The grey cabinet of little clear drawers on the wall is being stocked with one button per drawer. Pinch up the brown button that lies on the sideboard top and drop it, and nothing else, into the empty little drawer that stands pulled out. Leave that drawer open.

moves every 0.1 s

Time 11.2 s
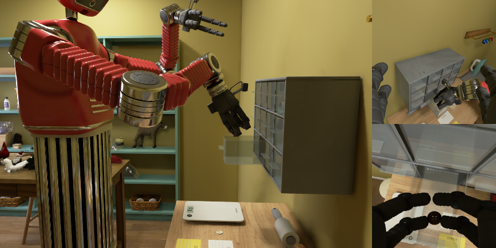C508 R543539481550586507515500401002t518489629i518507628m482516630r482484630e475507407 L522445532566530431431487428126t518574647i518426647m482426647r482574647e471485628

hold
hold
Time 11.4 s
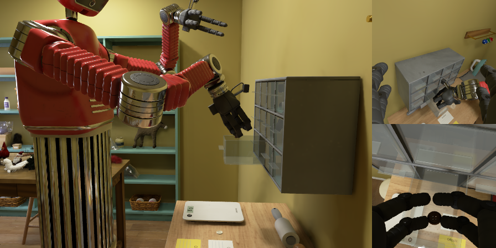C508 R544539481550586508515500401002t518489629i518507628m482516630r482484630e475508407 L522445532566530431431487428126t518574647i518426647m482426647r482574647e471485628

hold
Rt500498500i500502501m500497498r500503498
Rt500492501i500510502m500503499r500497499
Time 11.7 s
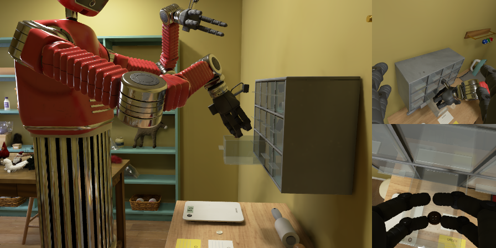C508 R544539481551586507515500401002t518488629i518507628m482516630r482484630e475508407 L522445532566530431431487428126t518574647i518426647m482426647r482574647e471485628

Rt500486502i500518503m500510500r500490500
Rt500485503i500519502m500512501r500488501
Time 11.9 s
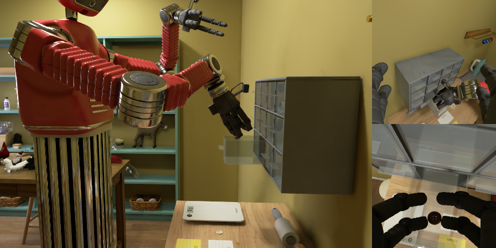C508 R544540481551586507515500401011t518484630i518511629m482517630r482484630e475508407 L522445532566530431431487428126t518574647i518426647m482426647r482574647e471485628

Rt500490502r500490501
hold
